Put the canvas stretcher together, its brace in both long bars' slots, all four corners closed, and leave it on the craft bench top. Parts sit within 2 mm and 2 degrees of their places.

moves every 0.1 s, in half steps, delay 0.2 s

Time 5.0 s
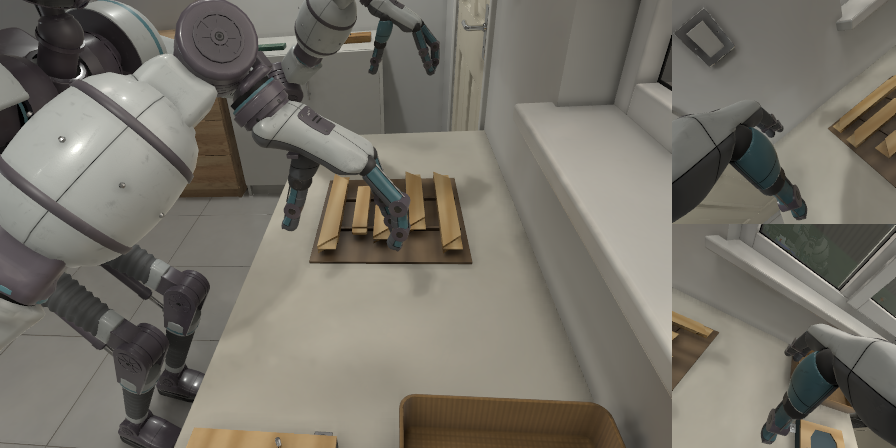C534 R495580370500600499596499472119t521486652i530630654m506630655e389577312 L533576534500600499404501528119t521513652i530370654m506370654e447601598

hold
Le494486514
Le484462536
Le476444553
Le474438554
Le473438550
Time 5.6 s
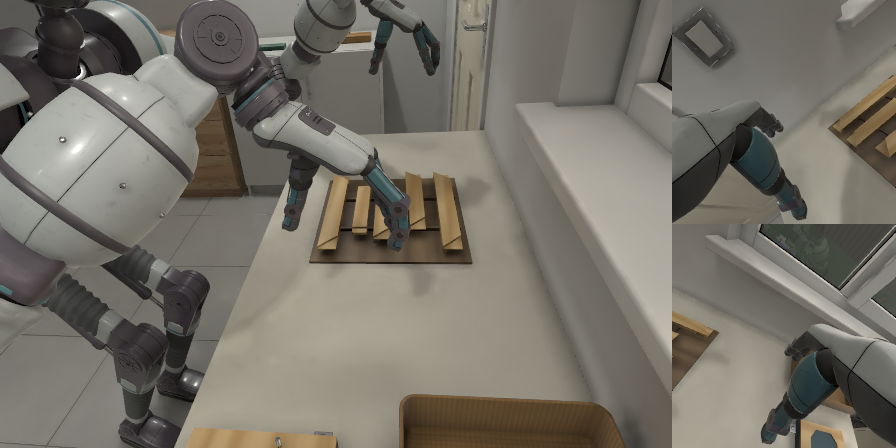C534 R495580370500600499596499472119t521486652i530630654m506630655e389577312 L533576534500600500404500528119t521513652i530370654m506370654e445594604

Le474438545
Le477436540
Le477440536
L501500502e476444532
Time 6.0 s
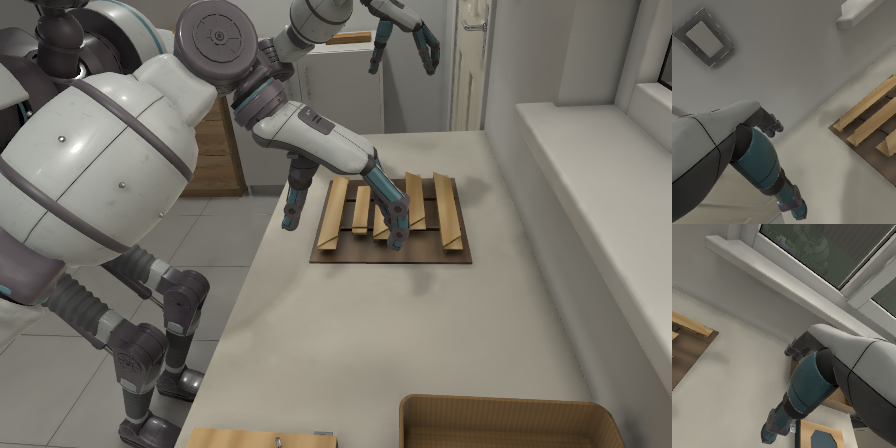C534 R495580370500600499596499472119t521486652i530630654m506630655e389577312 L533576534500600500404500528119t521513652i530370654m506370654e440582613

Le479448527
Le480450525
Le485452519
Le484458517
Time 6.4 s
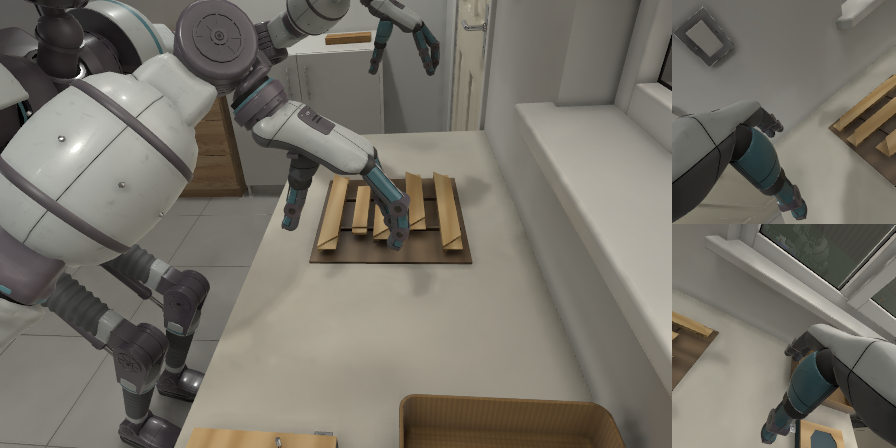C534 R495580370500600499596499472119t521486652i530630654m506630655e389577312 L533576534500600500404500528119t521513652i530370654m506370654e437571618

L499500502e487468512
Le493482506
hold
hold
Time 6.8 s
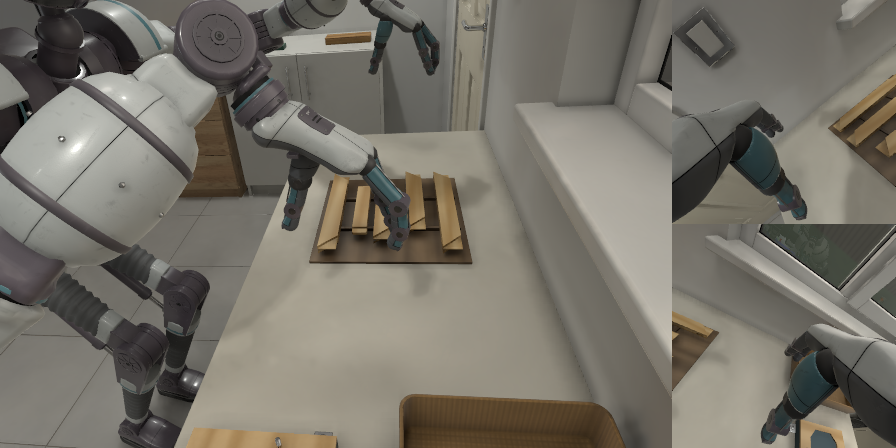C534 R495580370500600499596499472119t521486652i530630654m506630655e389577312 L533576534500600500404500528119t521513652i530370654m506370654e434564621

hold
hold
R489500491500502500500t500502501i500498501m500498500 L502506487498498501500t500498501i500502501m500502500
R472500477500504500500t500505501i500494501m500494500 L505518469498496501500t500495501i500506501m500506500
R446500454500506500500t500508501i500492501m500491500 L511536438500496500500t500492501i500508501m500509500
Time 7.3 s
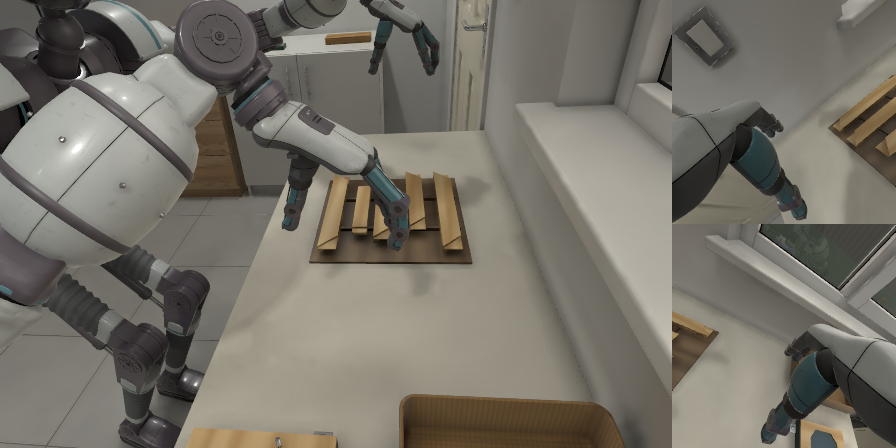C534 R495580370500600499596499472119t521487652i530629654m506630655e388577312 L533576534500600499404501528119t521513652i530371654m506370654e435564620

R426500435500510500500t500510501i500491500m500490500 L515548412502494499500t500490501i500509500m500510500
R409500421500512500500t500510500i500491500m500490500 L520556387502492499500t500490500i500509500m500510500
R401500415501514502500t500511500i500490500m500489500 L521560377502492499500t500489500i500510500m500511500
R399502414501514502500t500511500i500490500m500489500 L522564372500492500500t500489500i500510500m500511500e576550414
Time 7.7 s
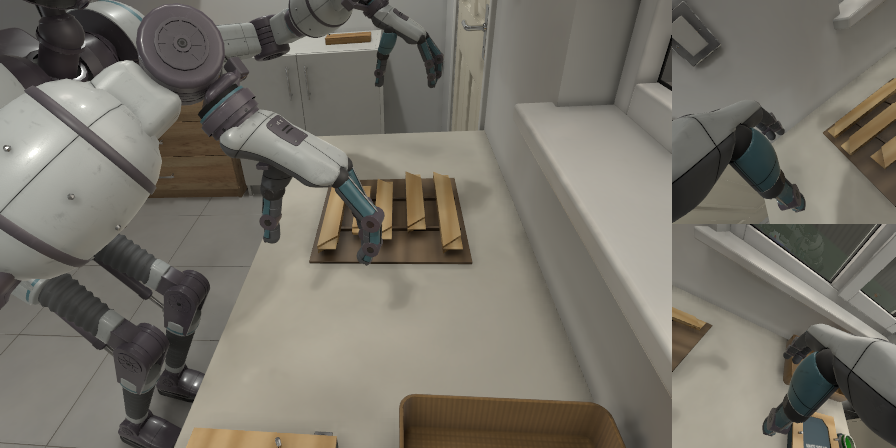C534 R483580360501600499594499466101t522497654i530618655m506619654e371574305 L536584521500600499403500524101t522503653i530382655m506381654e446572611

R398500412501514502500t500511500i500489500m500489500 L522564374499492498500t500489500i500511500m500511500e571546410
R396498412500514500500t500511500i500489500m500489500 L523562374501492498500t500489500i500510500m500511500e567544404
R399498414502514499500t500510500i500489500m500489500 L523562374501492498500t500490500i500510500m500511500e562548400
R404500418502512501500t500508500i500496500m500495500 L523562374501492498500t500491500i500511500m500511500e558544395
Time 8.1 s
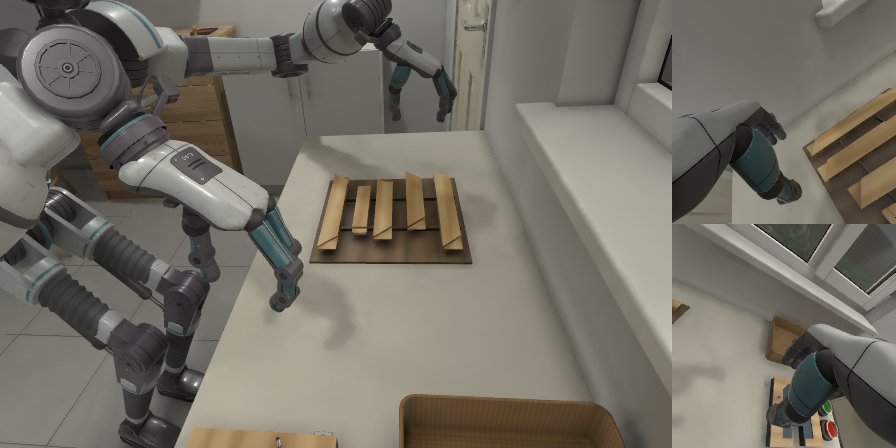C534 R463580342500600499590499457073t522511653i530605655m506605654e339564300 L540597495500600499402500518074t522489653i530395655m506395654e460582592

R415500427501510502500t500502500i500496500m500496500 L523562374501492498500t500491500i500506500m500505500e553538392
R438502448501508502500t500502500 L521560383501494498500t500493500i500505500m500505500
R460502466500506500500t500502500i500496500m500498500 L519556398499494498500t500498500i500504500m500504500
R483502484t499500500i500499500 L515544426t500502500i500501500m500501500
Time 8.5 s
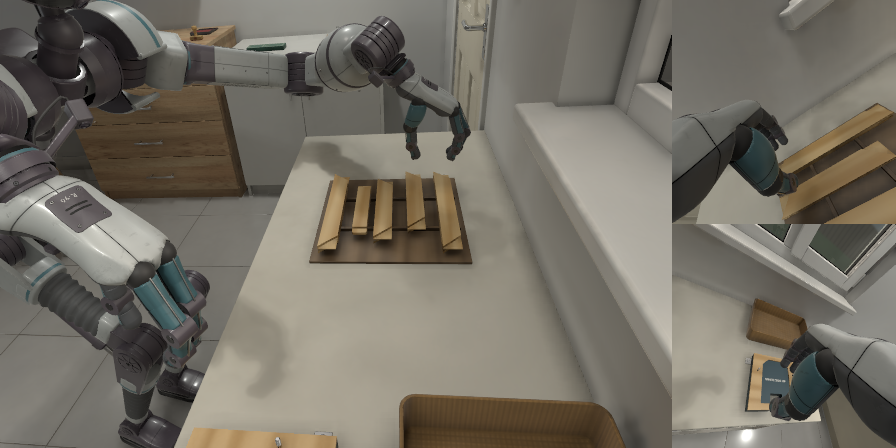C534 R444580326500600499587499450057t522519653i530597655m506597655e311548302 L545609469501600500401501512051t522477653i530406655m506406654e471590571

R494500495t500501500 L511528453499496498500t500496499i500505499m500502499
R500500500 L504514480t500499500i500501500m500501500
L500504494500500500500t500498500i500502500
Li500499500
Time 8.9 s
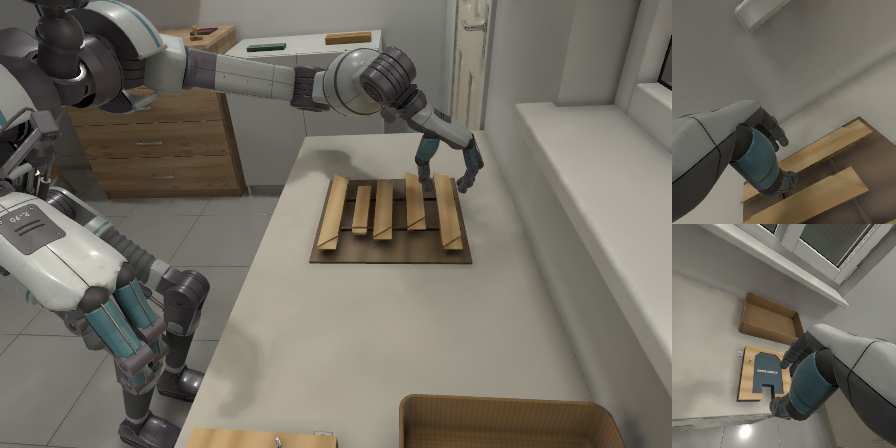C534 R440580323500600499586499449055t521520653i530595655m506596655e307545304 L547617455501600500400501509044t522475653i530411654m506409654e474595560

L501498502
hold
hold
L500506500
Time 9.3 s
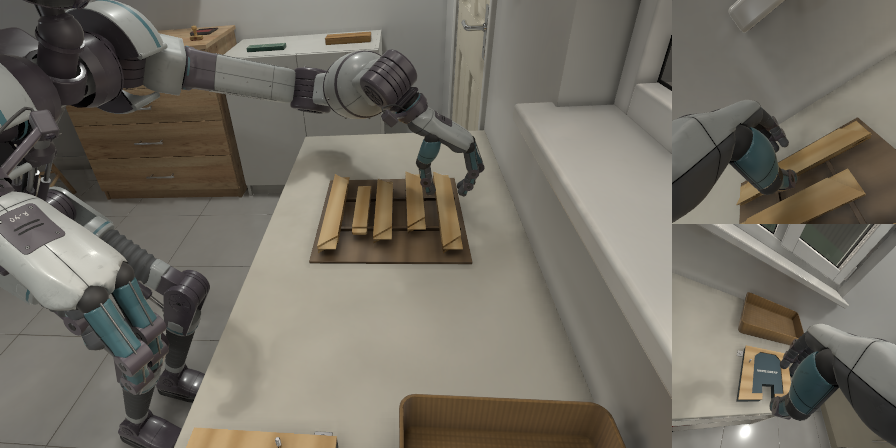C534 R440580323500600499586499448054t521520653i530595655m506596655e307545304 L547617455501600500400501510044t522475653i530410654m506410654e474594560

L500514500
L502524499
L502528499499502498500
L500530500
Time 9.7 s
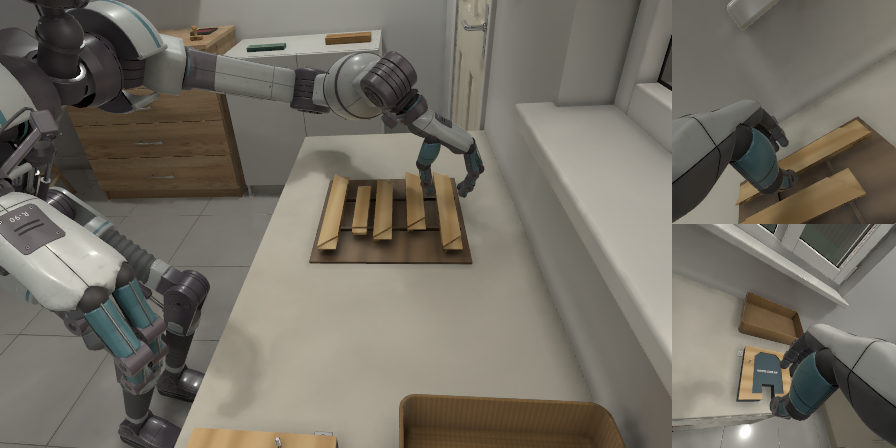C534 R440580323500600499586499448054t521520653i530595655m506596655e307545304 L547619455501600500400501510044t522475653i530410654m506410654e474596560

L498526501e494506508
L500522500
L501514502
L500510500
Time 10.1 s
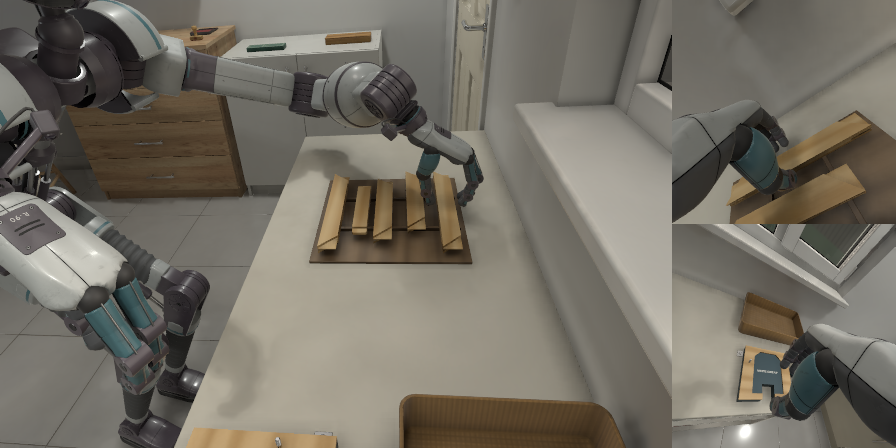C534 R440580323500600499586499448054t521520653i530595655m506596655e307545304 L547624455502600499401502511044t522475653i530410654m506410654e473597561

hold
hold
hold
Lt500496500i500503500m500503500
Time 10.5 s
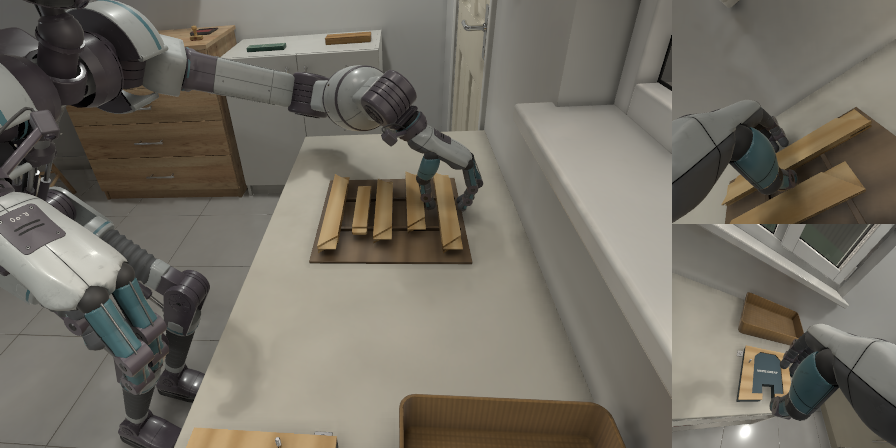C534 R440580323500600499586499448054t521520653i530595655m506596655e307545304 L547626455502600499401502511044t522475653i530410654m506410654e472598561

Lt500495500i500504500m500505500
Lt500495500i500504500m500505500
Lt500496500i500504500m500505500
Lt499496500i500504500m500505500
Lt499501500i500504500m499500500
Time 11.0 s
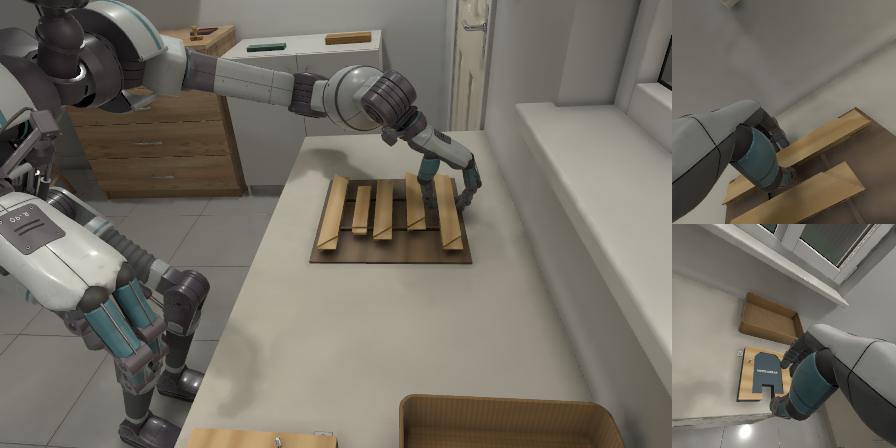C534 R440580323500600499586499448054t521520653i530595655m506596655e307545304 L547626455502600499401502511034t522470653i530415654m506415655e472598561

Lt500496499i500501499m500501499
Lt501488497i500505498m500503498
Lt502481496i500508498m500505498
Lt501482496i500510498m500506498
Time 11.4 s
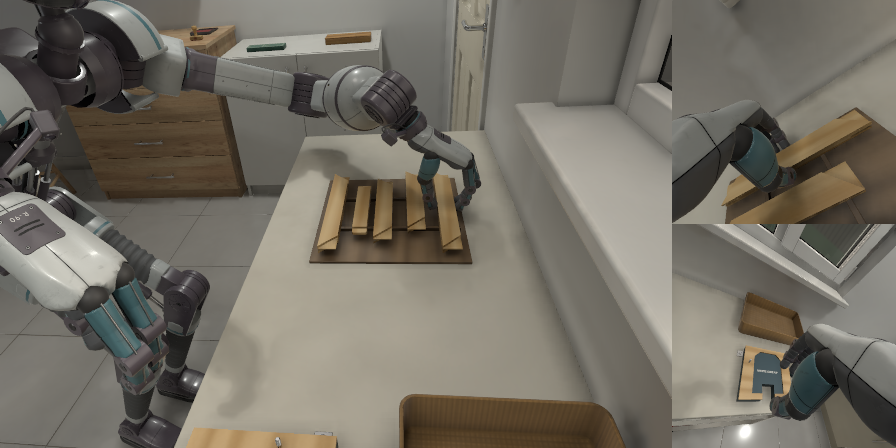C534 R440580323500600499586499448054t521520653i530595655m506596655e307545304 L547626455502600499401502511032t522469653i530416654m506416654e472598561

L500492500
L500480500i500511497
L496462495500504500500
L485446486500514500500
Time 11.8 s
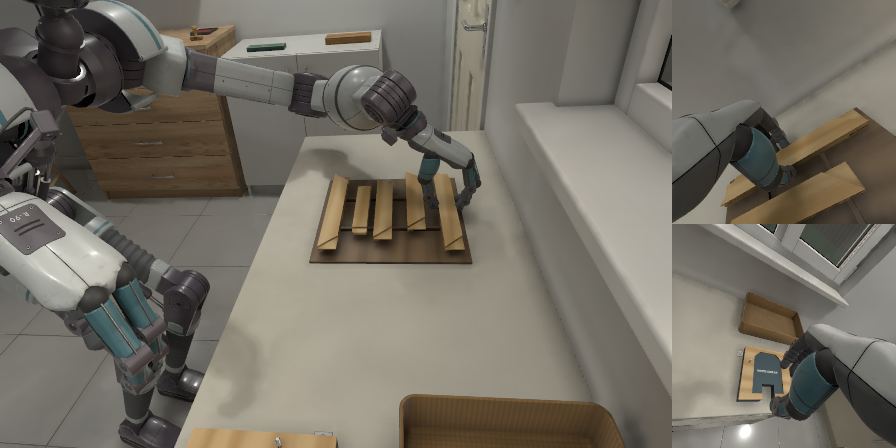C534 R440580323500600499586499448054t521520653i530595655m506596655e307545304 L547624455502600499401502511031t522467653i530416654m505416654e473597561

L469444467500530500500
L453458447500548500500e508480500
L439478431501562502500e507486496
L433492422501570502500e505494490
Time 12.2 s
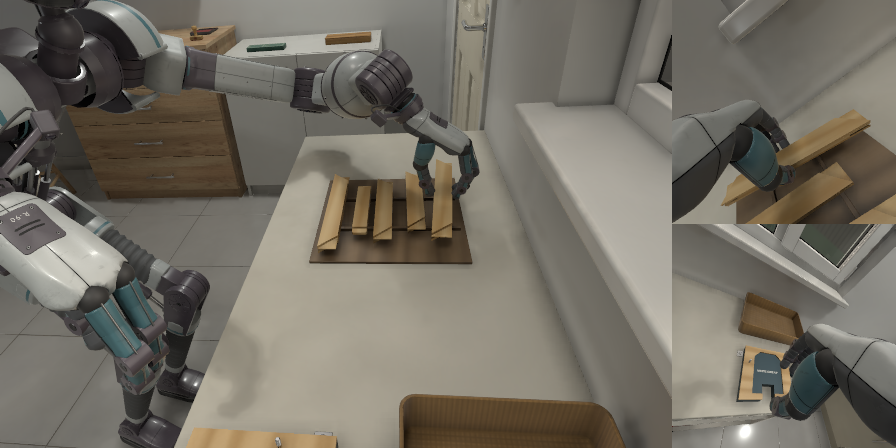C534 R440580323500600499586499448054t521520653i530595655m506596655e307545304 L542615449502600499405502530031t522467653i530417654m505416654e474594561

L430498419501574502500e506500484
L427500418501574502500e510502476
L427500418499574502500e511502467
L427500418499574502500
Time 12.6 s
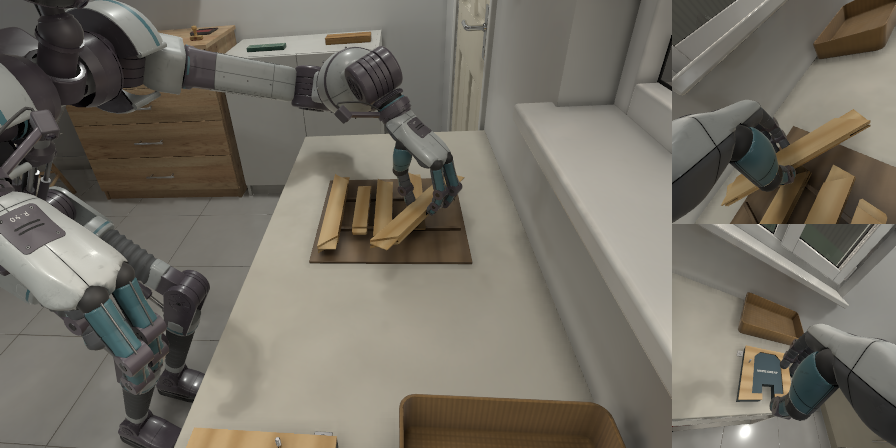C534 R440580323500600499586499448054t521520653i530595655m506596655e307545304 L527614433502600500431501572031t522467653i530417654m505416654e476593557

R500500500 L427500418499574502500
L427502418499574502500
L433504422499570502500
L442510432501560502500
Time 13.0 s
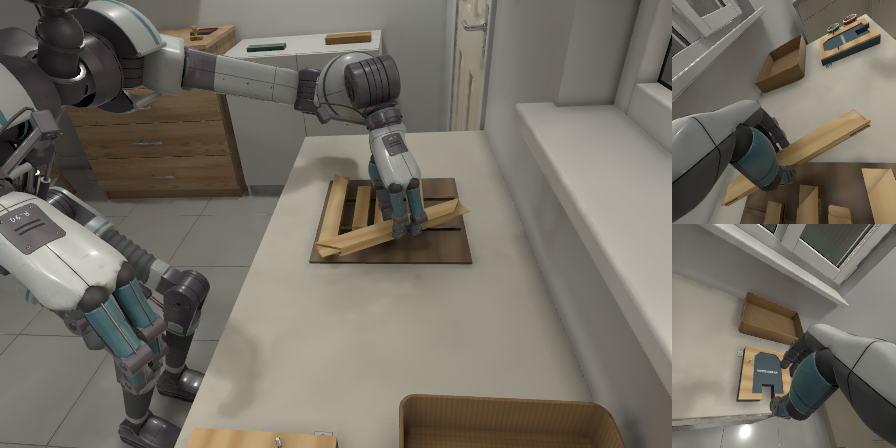C534 R440580323500600499586499448054t521520653i530595655m506596655e307545304 L512614416501600500476500597031t522467653i530417654m505416654e479593547

L458522450501544502500
L475538472501526502500
L488542489498512501500e496516493
L498534499
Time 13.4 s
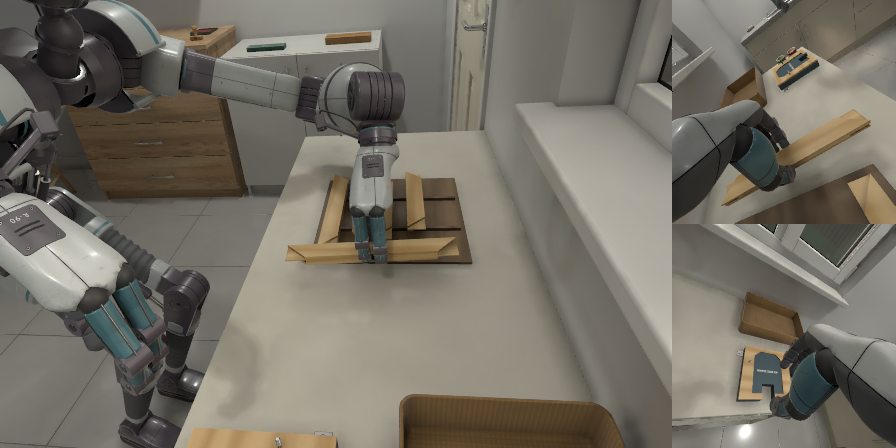C534 R440580323500600499586499448054t521520653i530595655m506596655e307545304 L503618406501600500509500600031t522467653i530417654m505416654e480596536

L500520500
hold
hold
hold
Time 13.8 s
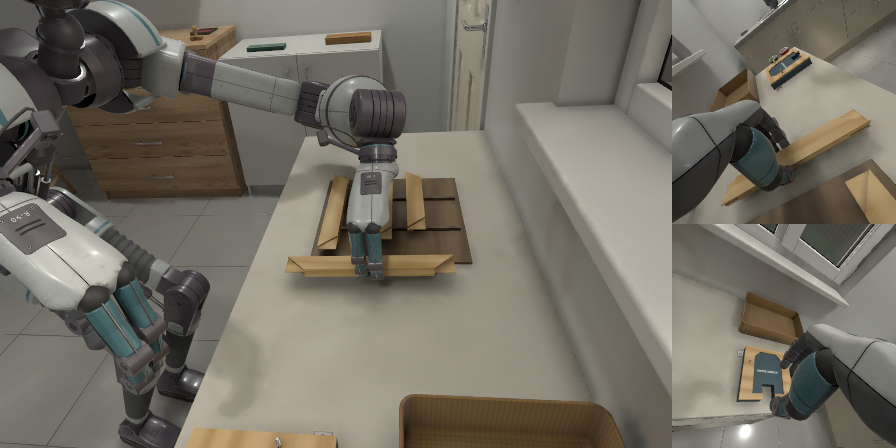C534 R440580323500600499586499448054t521520653i530595655m506596655e307545304 L503623405501600499511501599031t522467653i530417654m505416654e479598536

hold
L499504502501500502500
L499508502
L499516502501502502500
L499522502
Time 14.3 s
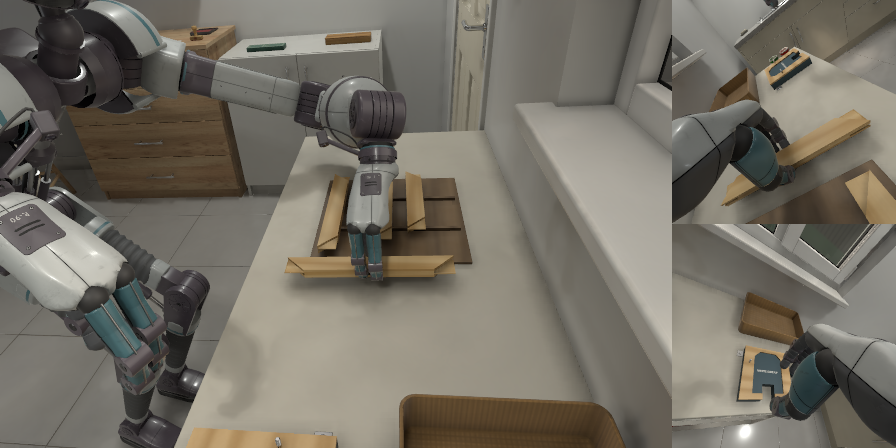C534 R440580323500600499586499448054t521520653i530595655m506596655e307545304 L503623405500600500511500599031t522467653i530417654m505416654e479598537

L498524501
L500522500
L500518500
L500514500
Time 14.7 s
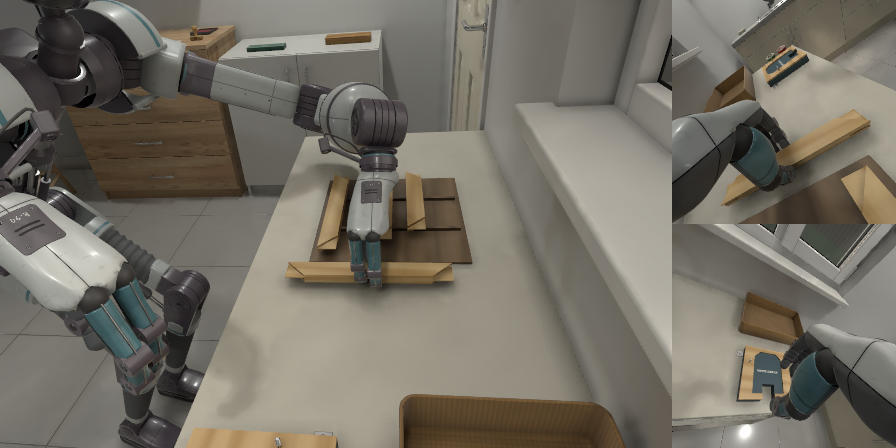C534 R440580323500600499586499448054t521520653i530595655m506596655e307545304 L502628406500600500511500599031t522467653i530417654m505416654e478600537

hold
hold
hold
Lt501491498i500505499m500503499
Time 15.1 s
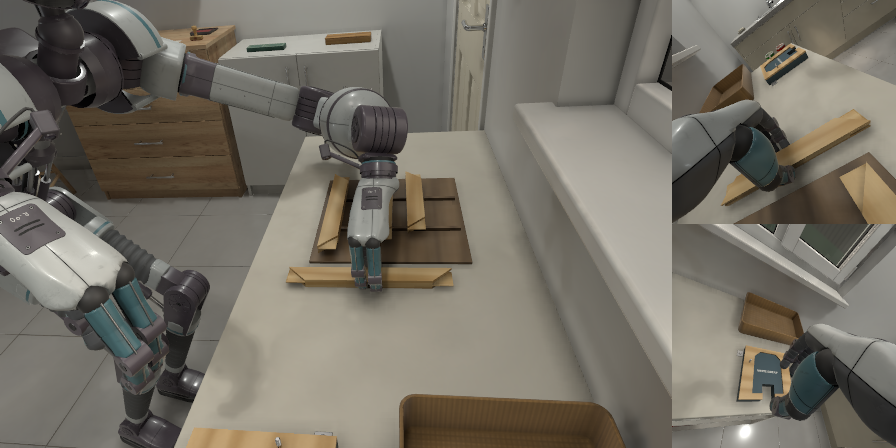C534 R440580323500600499586499448054t521520653i530595655m506596655e307545304 L502630406500600500511500599034t522470653i530415654m505415654e478601537

Lt500499500i500500501m500501500
Lt500501500i500499500m500499500
hold
Lt500501500i500499500m500499500
L500502500i500499500m500498500
Lt500505500i500495500m500495500
Li500495500
hold
Lt500501500i500499500
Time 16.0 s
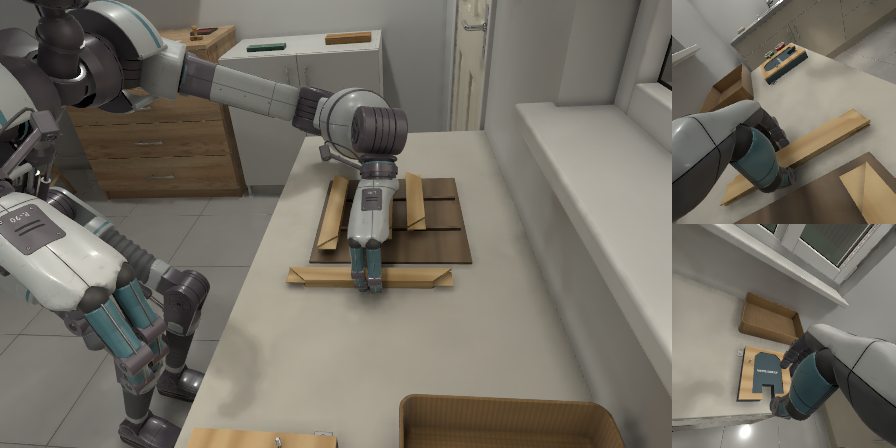C534 R440580323500600499586499448054t521520653i530595655m506596655e307545304 L502630406500600500511500599042t521473653i530411654m505411654e478601537

hold
L500498500
L500492500
L500480500
L498464507498504501500
L496444516498512501500
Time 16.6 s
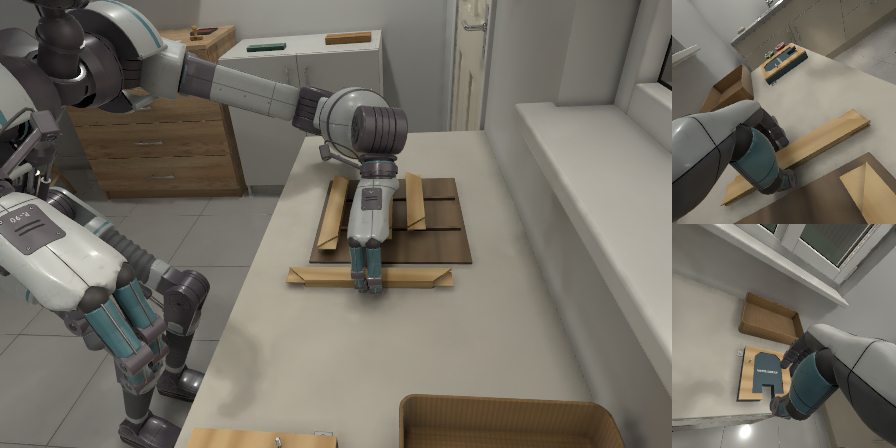C534 R440580323500600499586499448054t521520653i530595655m506596655e307545304 L502629406500600500511500599044t521475653i530410654m505410654e478600537

L491438534501528502500
L485440555501544502500
L480460571500558500500
L479480582500566500500e502482527
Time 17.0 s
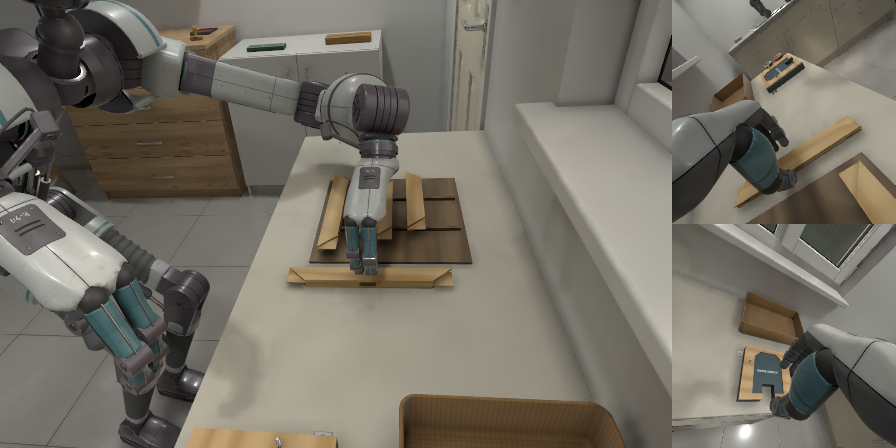C534 R440580323500600499586499448054t521520653i530595655m506596655e307545304 L501618410500600499525501597044t521475653i530410654m505410654e480596539

L478494586502570501500e499486525
L477498589502570501500e500488521
L476500587502570501500e499492519
L476500587502572501500e499492517
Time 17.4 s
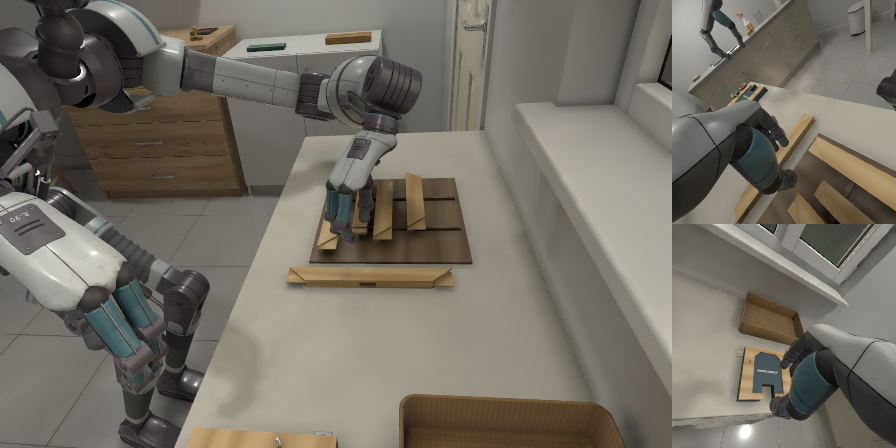C534 R440580323500600499586499448054t521520653i530595655m506596655e307545304 L497614427501600499565501576044t521475653i530410654m505410654e479593545

L476500587502572501500e503474522
L477500589502572501500e509442537
L475506585502568501500e511422545
L478514580502562501500e508426541
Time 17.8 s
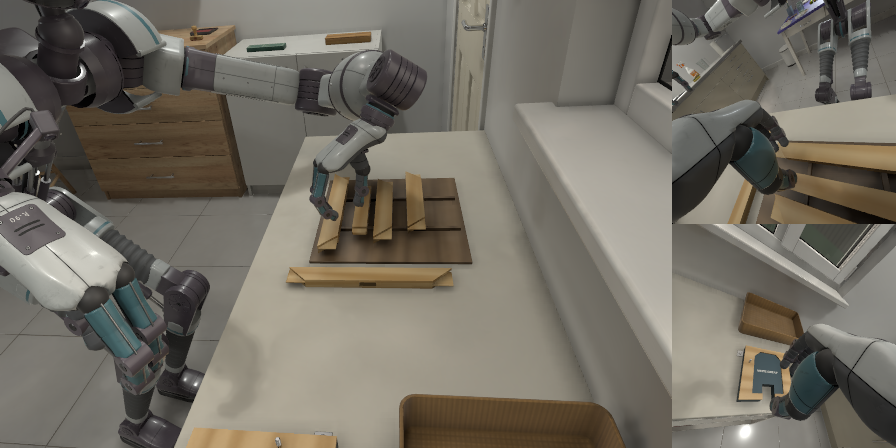C534 R440580323500600499586499448054t521520653i530595655m506596655e307545304 L492614445501600498593500536044t521475653i530410654m505410654e480588551

L482518564502552501500e505444530
L489516545502536501500e503462518
L493510525502520501500e502478508
L497506509502508501500
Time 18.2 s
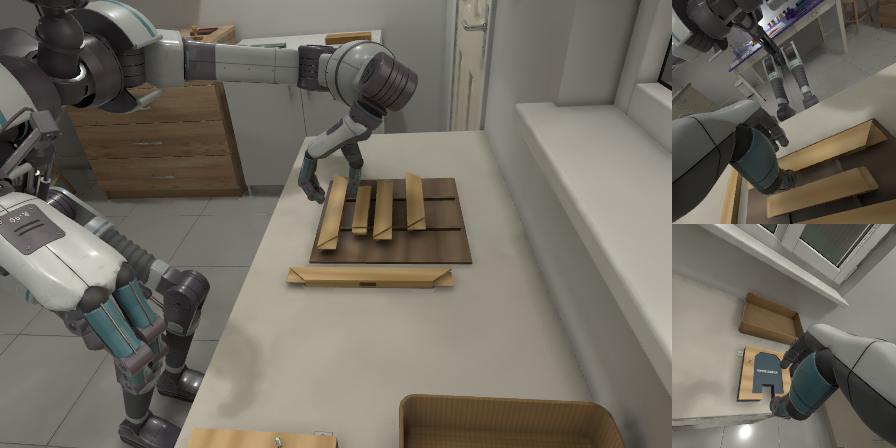C534 R440580323500600499586499448054t521520653i530595655m506596655e307545304 L488617459501600498600499496044t521475653i530410654m505410654e481576559

L501502502
hold
hold
L498508501e501490502
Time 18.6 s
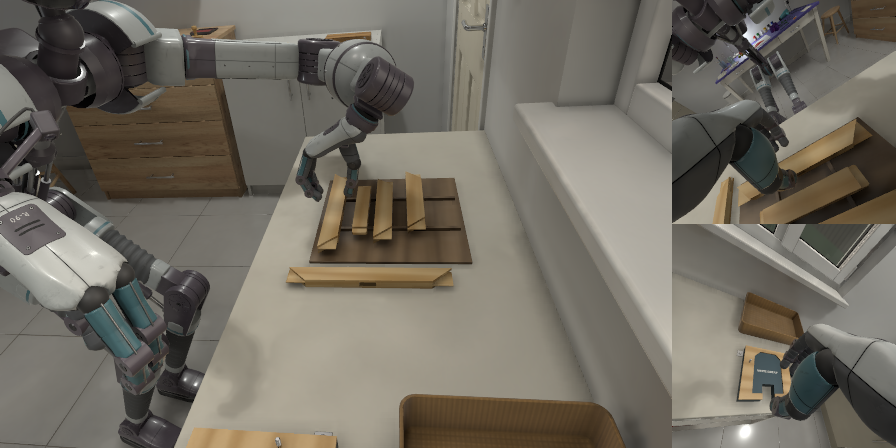C534 R440580323500600499586499448054t521520653i530595655m506596655e307545304 L487618461500600499599500490044t521475653i530410654m505410654e481575559

L498516501502500499500e502488499
L500522500e502482501
L500528500e502492499
L500528500
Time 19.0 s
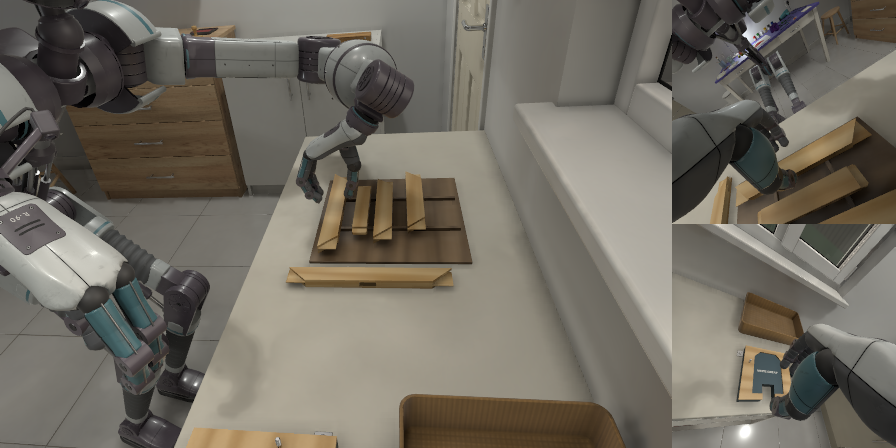C534 R440580323500600499586499448054t521520653i530595655m506596655e307545304 L487620462500600500599500490044t521475653i530410654m505410654e481573559

L500526500
L500520500
L500514500
L498508501
